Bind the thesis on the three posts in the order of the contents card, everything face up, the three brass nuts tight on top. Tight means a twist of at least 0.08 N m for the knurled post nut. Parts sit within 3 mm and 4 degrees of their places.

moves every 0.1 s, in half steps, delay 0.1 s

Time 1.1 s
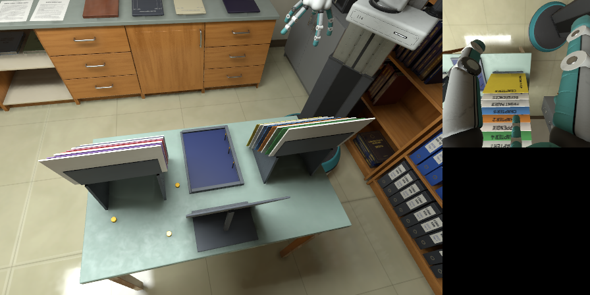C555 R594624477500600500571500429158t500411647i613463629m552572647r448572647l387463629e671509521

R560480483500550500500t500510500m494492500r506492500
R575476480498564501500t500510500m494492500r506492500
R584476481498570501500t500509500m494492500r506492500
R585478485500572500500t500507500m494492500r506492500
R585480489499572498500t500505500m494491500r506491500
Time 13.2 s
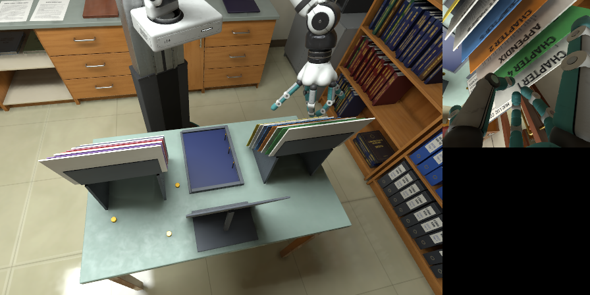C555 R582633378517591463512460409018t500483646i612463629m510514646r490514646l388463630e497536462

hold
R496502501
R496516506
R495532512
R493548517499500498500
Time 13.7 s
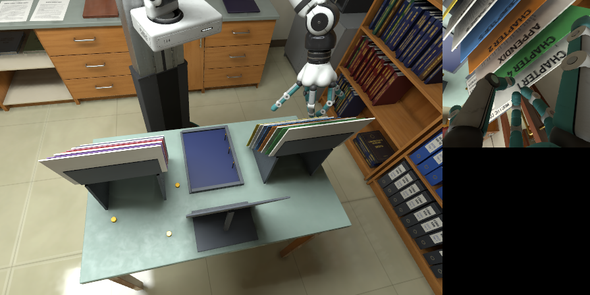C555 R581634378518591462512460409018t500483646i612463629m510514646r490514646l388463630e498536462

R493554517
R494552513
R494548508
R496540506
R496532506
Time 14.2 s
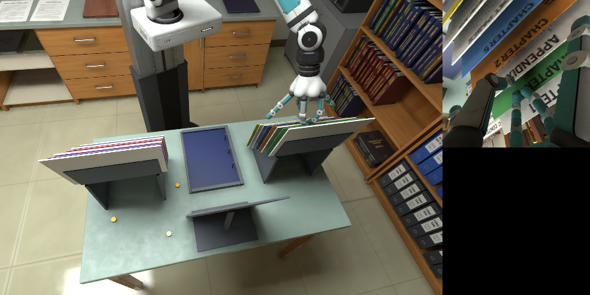C555 R581649382519591462512460409018t500483646i612463629m510514646r490514646l388463630e501539460

R496524508
R494518508
R495508504
R496502501
hold
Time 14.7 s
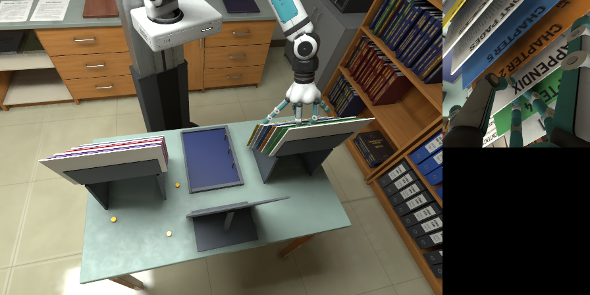C555 R580655383519591462512460409018t500483646i612463629m510514646r490514646l388463630e502541460

Rt500501500m499499500r501499500
Rt500505500m498496500r502496500
hold
Rt500505500m497496500r503496500
Rt500505500m497496500r503496500
Rt500505500m497496500r503496500
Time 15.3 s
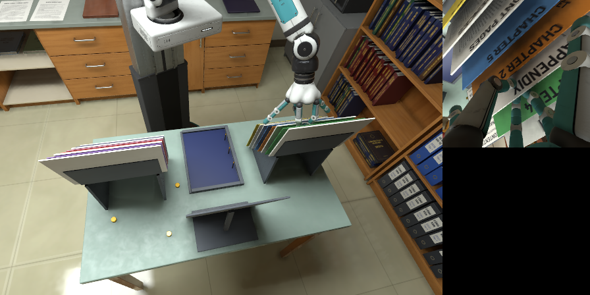C555 R580655383519591462512460409010t500488647i612463629m508511647r492511647l388463630e502541460

Rt500501499m499498499r501498499
Rt500508494i498501502m494492494r506492494l502501501
Rt500517488i495501504m490486488r510486488l505501504
Rt500522484i494502505m487483485r513483485l506502505
Ri494502505m488484486r512484486l506502505
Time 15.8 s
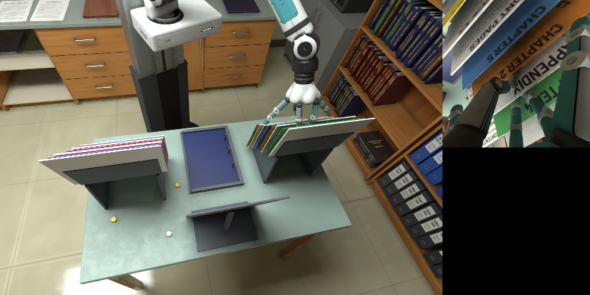C555 R580655383519591462512460409003t500491645i609464632m506508646r494508646l391464632e502541459

Rt500520486i494502505r512484487l506502505
Ri494502505l506502505
Ri494502504l506502504
Ri494502504l506502504
Rt500519487i495502503l506502504
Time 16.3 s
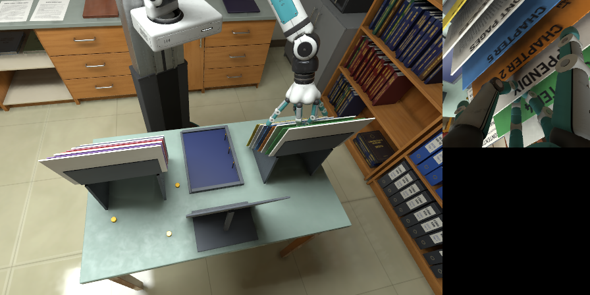C555 R580655383519591463512460409002t500492645i600467639m506508646r494508646l400467639e502541459

Ri494502504l507502504
R496494501
hold
Rm488485487l503501502
hold
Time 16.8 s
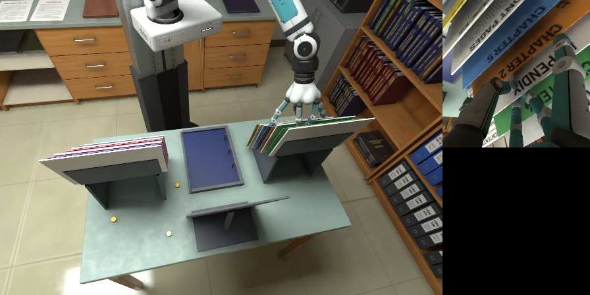C555 R580655383519591462512460409002t500492645i594470644m506508646r494508646l408470644e502541460

hold
R498476494506500500500
R498450488513498502500i501500499l499500499
R491420480520496504500
R482402476520496504500i500500499m487485487l500500499
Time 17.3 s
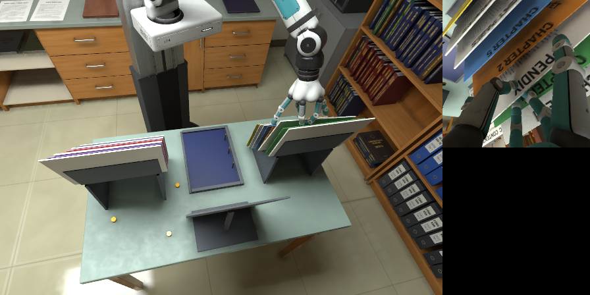C555 R580646381517594471514469406002t500492645i594470643m506507646r495508646l409470644e500540458

R469392474513498502500i498500501l502501500
R458392476i496501502l502501501
R454394475
R455396472
R455396471
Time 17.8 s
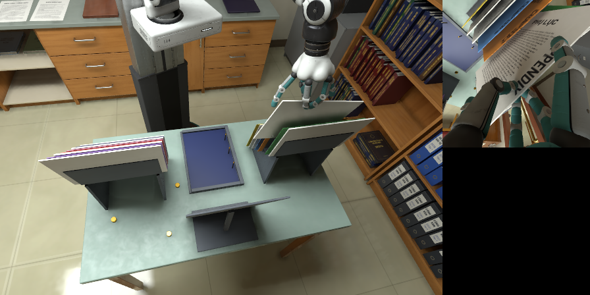C555 R571618374517596477515474405002t500492645i590471645m506507646r495508646l411471645e491533460

R455398472
R455402477
R455412485502502499500
R453440503508506498500i499500500m486486486
R451470522513510494500
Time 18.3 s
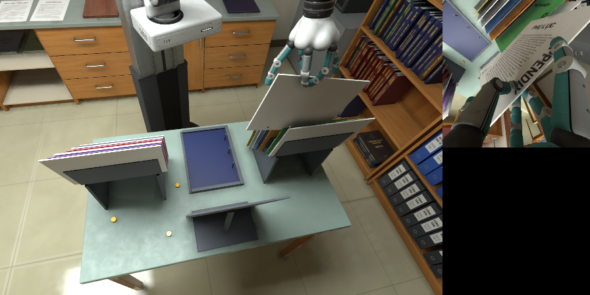C555 R560596370517596478514475404001t500492645i590471645m507507646r495507645l411471645e485530461

R441498546518516492500
R433514566525522492500
R425522575529524491500m486487488r511486488
R424524575529524491500
R425526573530524490500
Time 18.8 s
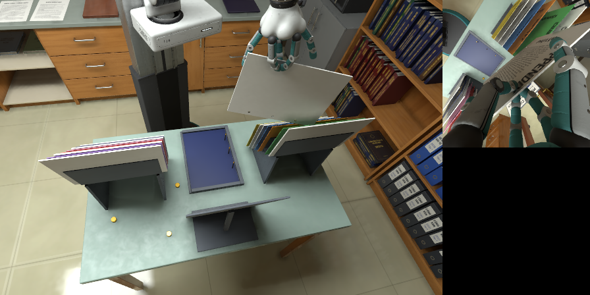C555 R544598385522597494495495400001t500492645i589471645m506506645r495506645l411471645e474522470

R424530571530524490500
R426532568530524490500
R425534567530524490500t501519486r511488489
R426536564530522488500
R427540560527522487500
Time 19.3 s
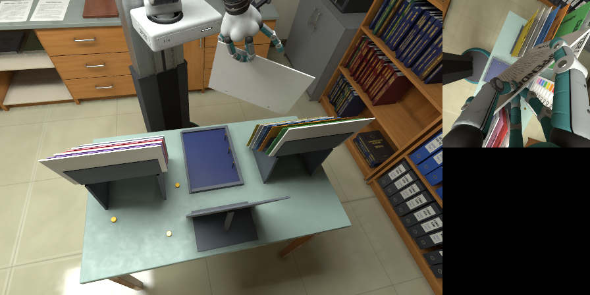C555 R523608406534593516472526407000t500492645i589471645m506506645r495506645l411471645e461517483

R428546555527524485500
R427550553527524485500
R429554546526524483500
R431556541524526482500t501520486m488486488
R435562534521526481500
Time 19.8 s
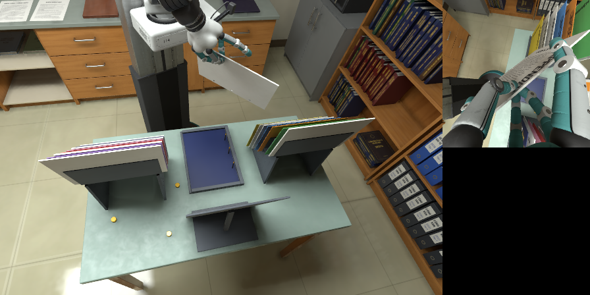C555 R507621419550582526460549423000t500492645i589471645m506506645r495506645l411471645e456516487

R438568529518526479500t501520486r511486489
R441572519516526478500t501520486
R445576512515526476500t501520486
R447582507513526477500t501520486
R450588502512528477500t501520486
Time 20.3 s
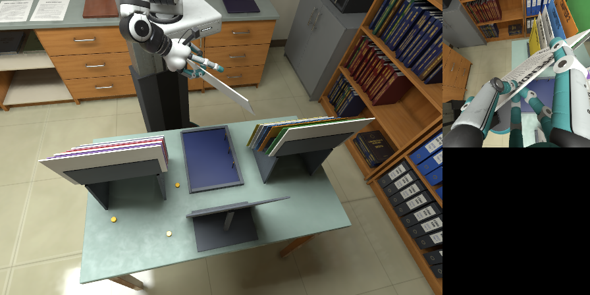C555 R491642425574563521456571445001t500491646i589471645m506506645r495506645l411471645e451520470

R456590500512528477500t501520486
R460592498510526478500t501520485
R463592495508524480500t501520485
R467592494508522480500t501520485
R469592495508520480500t501520486
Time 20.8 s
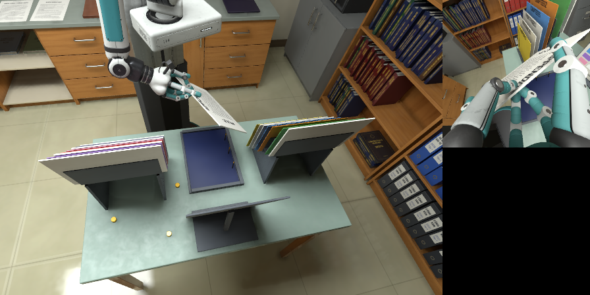C555 R481667423589545507461584462001t500491646i589471645m506506645r495506645l411471645e433540441

R471594495509520482500t501520486
R473594494509522482500t501520486
R475596493509522482500t501520485
R477598493509522482500t501520485
R477600493508522480500t501520485
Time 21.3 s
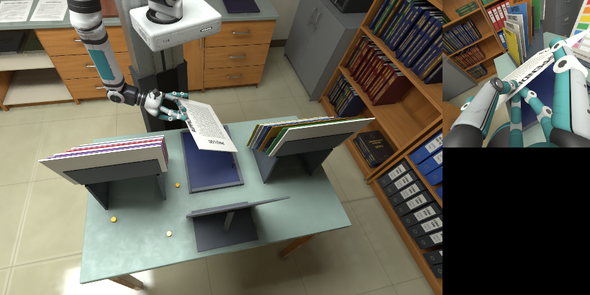C555 R474693420595529492470593477001t500491646i589471645m506506645r495506645l411471645e414573425

R477598493509520482500t501520485
R482580495508516487500t501520485
R489556497505512490500t501520485
R496528499t501520485r510486488
Rt501520485
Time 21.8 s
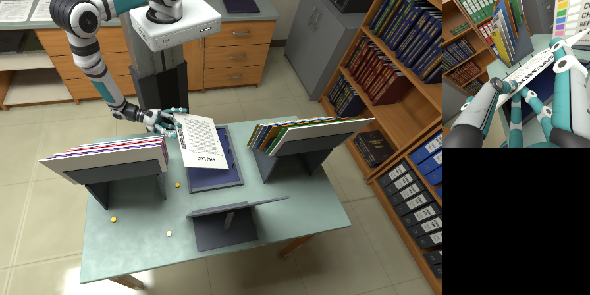C555 R470712418596519481479597486001t500491646i589471645m506506645r495506645l411471645e406597424

R503498501500500500500t501520485
Rt501520486
R503496501499502498500
R513488494t501520486
R526480483499504498500t501520485
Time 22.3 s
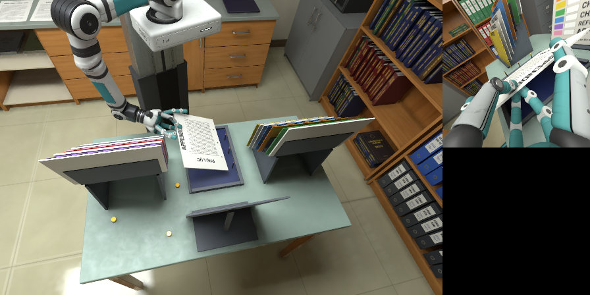C555 R470711418596519480479597487001t500491646i589471645m506506645r495506645l411471645e405598424

R539474477499506498500t501520485
R544472475499506498500t501520486
R544480486t501520486
R537492496499502498500t501520486
R520498504t501520486
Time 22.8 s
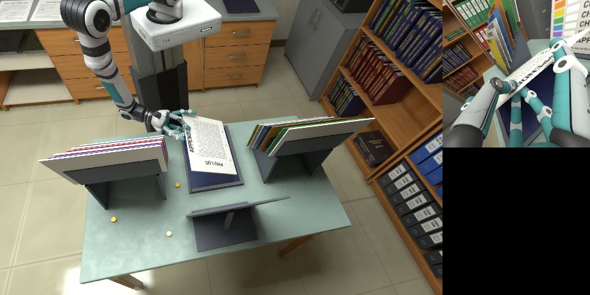C555 R481706412596519477478597487001t500491646i589471645m506505645r495506645l411471645e416593419

R506498504t501520486
Rt501520486
Rt501520486
R501498502t501520486
Rt501520486
R503498503t501520486
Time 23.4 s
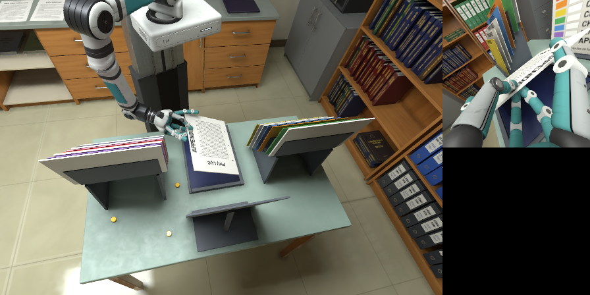C555 R482706412596518477479597488001t500491646i589471645m506505645r495506645l411471645e418594418

R503500503t501520486
R503500503
hold
Rt501520486
Rt501520486
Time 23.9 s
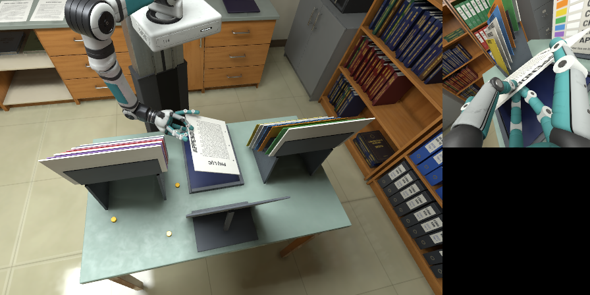C555 R483707413596518477479597488001t500491646i589471645m506505645r495506645l411471645e419594417

Rt501520486
R501504502t501520486
R501508504500502500500t501520486
R503508503t501520486
R503506503t501520486
R503506503499500498500t501520486
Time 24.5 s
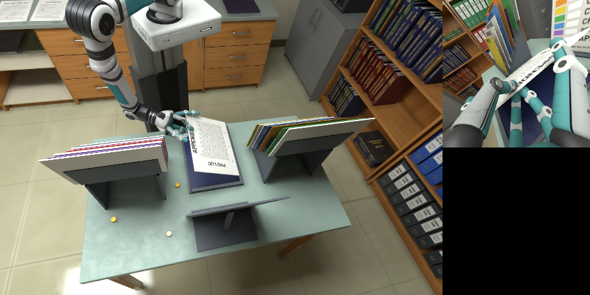C555 R483708413595519476478597488001t500491646i589471645m506505645r495506645l411471645e419596417

R501504504501500497500t501520486
R501504504t501520486
R501504502t501520486
R503506501t501520486
R501508502502500499500t501520486
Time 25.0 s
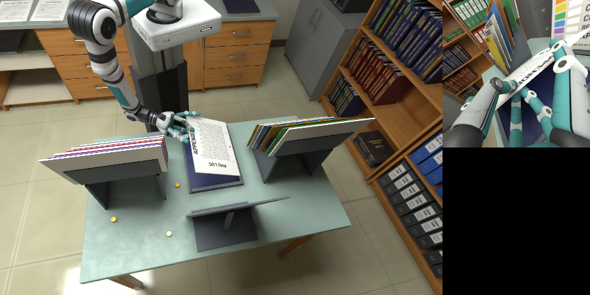C555 R484710413595518476479597489001t500491646i589471645m506505645r495506645l411471645e419598417

R496514501504500501500t501520486
R494520502505500503500t501520486
R492526501505500503500t501520486m488487488
R492528501508502504500t501520486
R494530500506502504500
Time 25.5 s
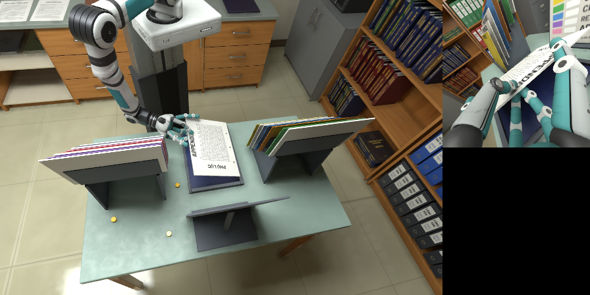C555 R482716412595521477477597493000t500491646i589471645m506505645r495505644l411471645e418602417

R494532502504500507500t501519486
R496536501503500510500t501519487
R499538503504500511500t501519487
R498536501504500511500
R498528501503502510500
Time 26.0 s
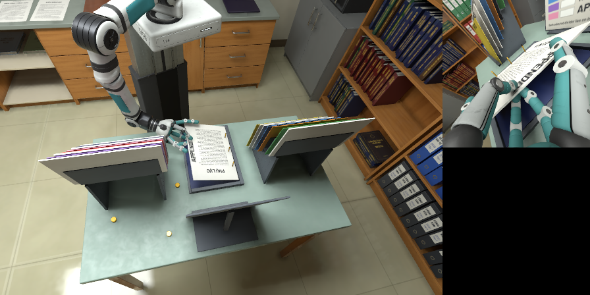C555 R482726412593529478470595498000t500491645i589471645m506505645r495506645l411471645e419607416

R499514503
hold
hold
R501504502503500510500m488486487r511485487
R501510502507502515500
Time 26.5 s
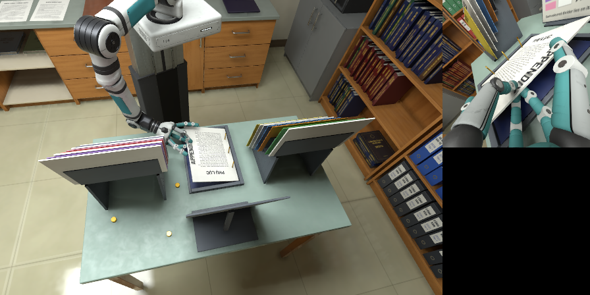C555 R481729412592533477466594499000t500492645i589471645m506506645r495506645l411471645e420607416

R499512503508502518500t501518488
R499514503509502520500
R499514503509502520500
R499514503508502518500t501516489m487484486
R500514500508502518500r511483486
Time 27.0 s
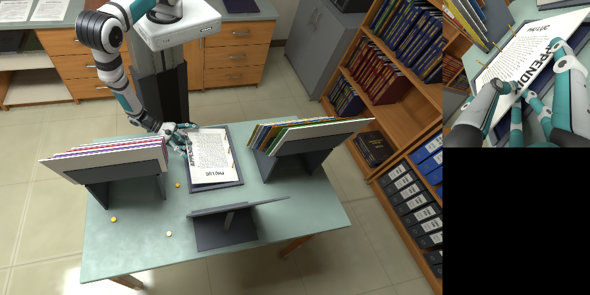C555 R480734412584549479451587507001t500493645i589471645m506507646r495507645l411471645e424601415

R500512500507502515500t501512492m490487489r509486489
R501506502505502509500t500504498m496495497r503495497
Rt500499501m500499500r500499500
Rm500499499r500499499
Rt500498500m500499499r500499499
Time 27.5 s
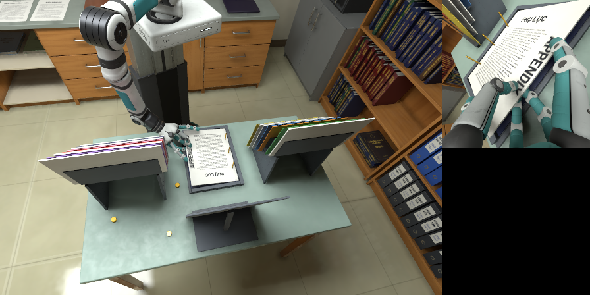C555 R480736412580557481444582512004t500492645i589471645m507509647r495510647l411471645e427599414

Rm500499498r500499498
Rt500496499m501501498r499500498
Rt500495500m502502498r498502498
R498498501t500495500m502502499r497502499
Rt500498500m502502499
Rm501500500r498502500
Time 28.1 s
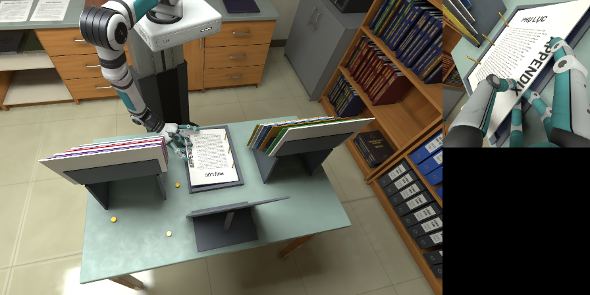C555 R480736412580557481444582512013t500486645i589471645m510512645r492511645l411471645e427599414

Rm500500501
Rr499502501
hold
Rr499503502
R497500505
R486498515
R475498527
R467498534
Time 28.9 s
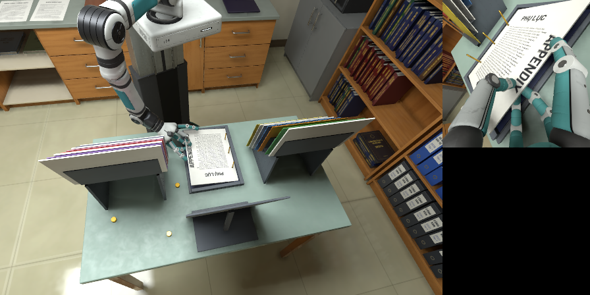C555 R478736415579557480444582512014t500486645i589471645m510512646r492512645l411471645e423599415

R463498535r499502501
R463496535
R467494534t500500501i502500499l498499499
R477482526t500499501i510497495r500499500l490497495
R487466517499498503500t500498501i516495491m500501500l485495491
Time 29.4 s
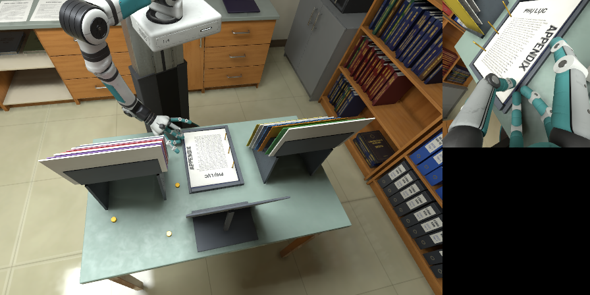C555 R469735423580557480444582512015t500486645i590471645m510512646r491514646l410471645e412599420

R492456509495494504500t500498501i515495490r500499500l483494489
R492452502490488508500i511496492m500501501
R486448496485482511500t500499501i508497493m500501501r499500500l491497493
R482444491482478514500i506498494l495498495
R477442488478476516500i503499497
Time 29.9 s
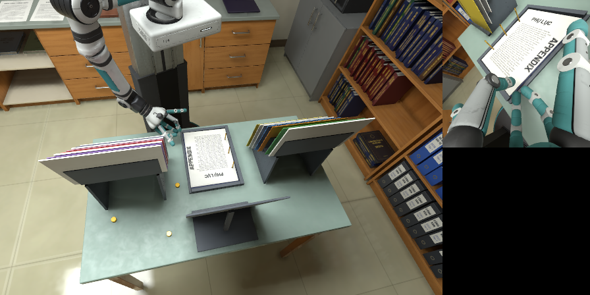C555 R465721423577562483437577496017t500483647i609464633m510514647r490513646l389464631e411582424

R476442485478474516500i504499496l497499497
R473440481478474516500i504499496
R472442478478474518500l496499496
R470442472476474518500
R471442468476474518500l497499497
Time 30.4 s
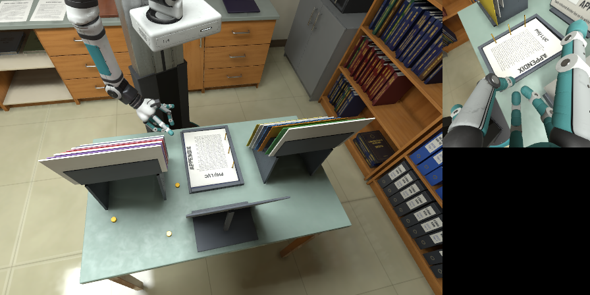C555 R457706418569571487430562465018t500483647i609464633m510514647r490514646l390464632e416560431

R470444466478476518500
R467444462478476518500
R466444459478474518500
R467446456478474518500
R466448454479476519500
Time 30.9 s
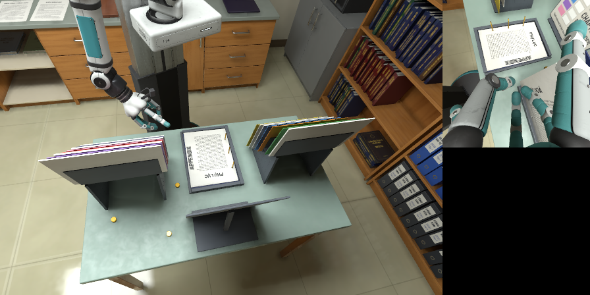C555 R448692407560579486433540437018t500483647i609465633m510514647r490514646l388464630e423544440

R466448454479476519500
R467448452478474518500
R467450450478474518500
R466450448479474519500
R466450448479474519500
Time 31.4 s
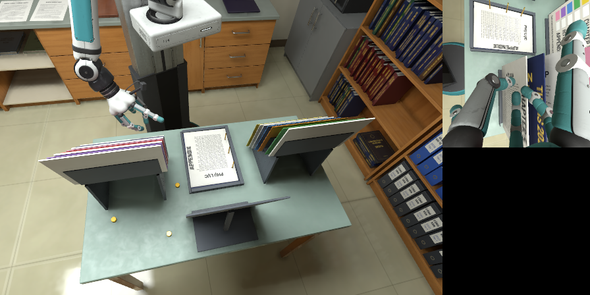C555 R438678393548586483446514417018t500483647i609465633m510514647r490514646l388464630e429535448

R467450450479476519500
R466450448479476519500
R466450448479474519500
R466452448479474519500
R464450449479474519500
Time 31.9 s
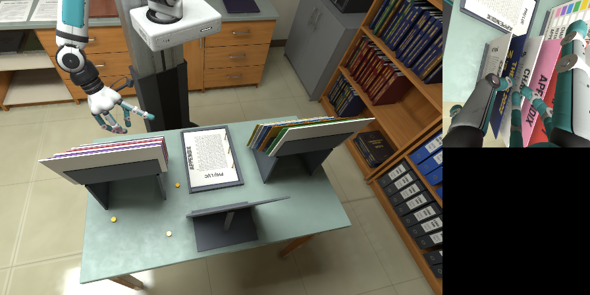C555 R428665378537590476467489406018t500483647i609465633m510514647r490514646l388464630e433531453

R464450449481474519500
R464450447481474519500
R466450446479474519500
R466450448479474519500
R467452452481476519500
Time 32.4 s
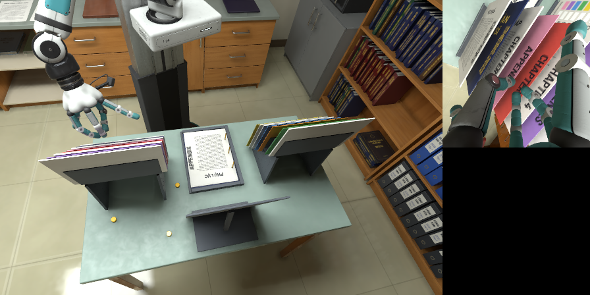C555 R419653365529590468492469405018t500483647i609465633m510514647r490514646l388464630e433530454

R475462462486482515500
R481474475491488511500
R492486488496494506500
hold
R501498504498500501500
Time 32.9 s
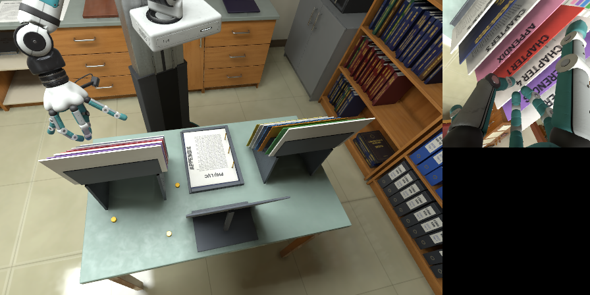C555 R414646357524590464508461408018t500483647i609465633m510514647r490514646l388464630e434530454

hold
hold
R501516508
R503534516
R504550520500498500500
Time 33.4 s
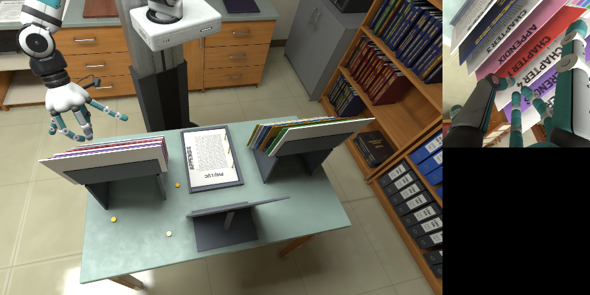C555 R414650358524590463508460409018t500483647i609465633m510514647r490514646l388464630e433530454

R503556522
R501556516
R502548512
R501540508
R499532509500500500500
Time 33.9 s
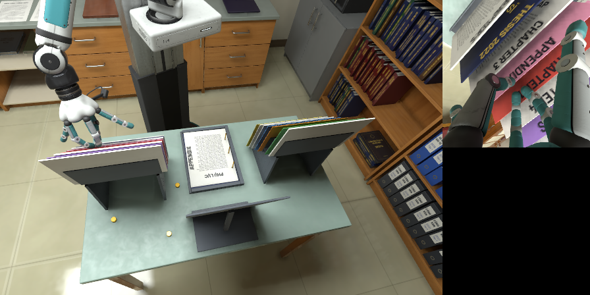C555 R414664362524590463509460409018t500483647i609465633m510514647r490514646l388464630e430534449

R499526509
R501520508
hold
R501502504
hold
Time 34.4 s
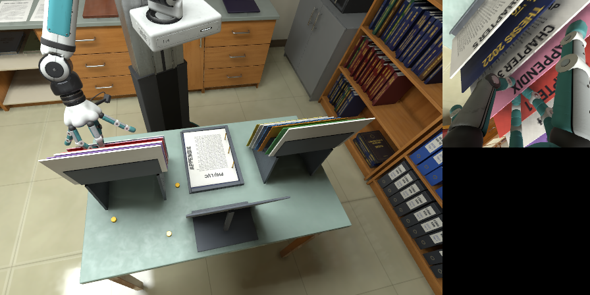C555 R414669363524590464509461409018t500483647i609465633m510514647r490514646l388464630e429536447

Rt500504500m498497500r502498500l499500499
Rt500505500m497496500r503496500
Rt500505500m496495500
Rt500505500m496495500r503496500
Rt500505500m496495499r503496500
Rt500505500m495494502r503496500
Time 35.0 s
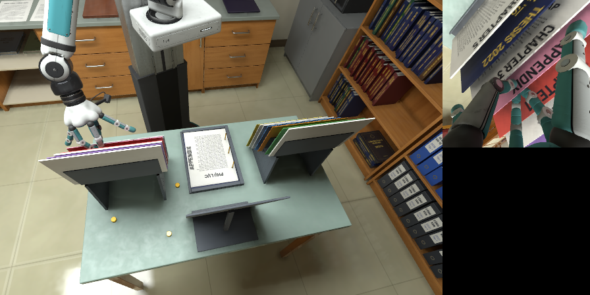C555 R414669363524590464509461409006t500490647i609465633m507509648r493510647l389464631e429536447

Rt500500499m497496501r504495500
Rt500509494i503499497m494492492r506493494l499500499
Rt500517488i500501500m488484483r510487488l502500501
Rt500525482i497501503m485481479r513484484l505501504
Rt500522485i495502504m486483483r512484486l506502505
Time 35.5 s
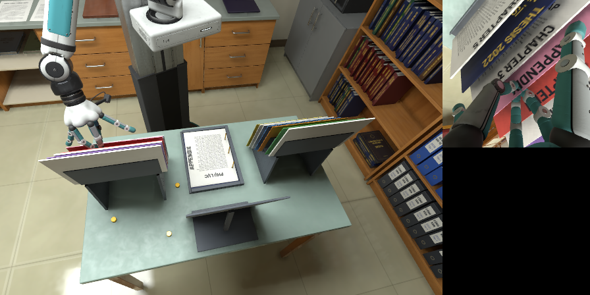C555 R414669363524590464509461408000t500493645i607465634m505506648r494507646l393465634e429536447

Rt500519486i495501503m486482483l504502503
Rt500518487i496501503m486481483r512482486l503501502
Ri494502504
Ri494502504
R502486499504500499500
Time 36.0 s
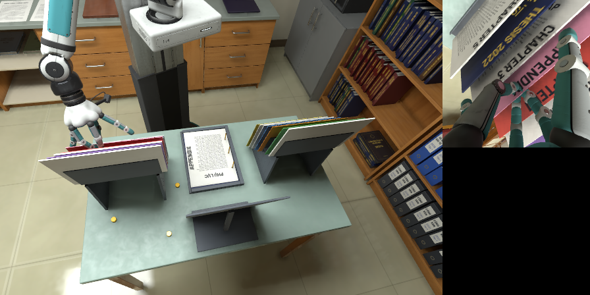C555 R414669363524590464509461408000t500495645i598468641m506507648r495508646l403468642e429536447

R502466493511498501500
R507440489516496503500t500518488i497501502m485481483l497499498
R515416487520496504500
R527400487516496503500
R539396491509498501500
